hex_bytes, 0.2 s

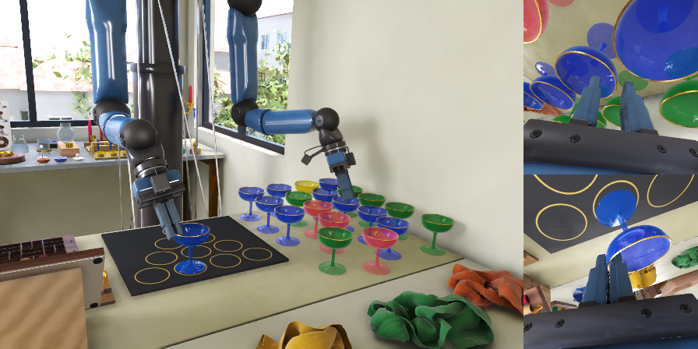R -164 323 790, 42 80 -42, 85 -19 48, 7. L 263 326 1131, 32 90 -29, 31 19 93, 28. Base. Camera 1070, 1 24 97, 100 -4 0

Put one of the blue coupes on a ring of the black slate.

81F7F78218068067FDB408218138408027F57F3FF4800800800
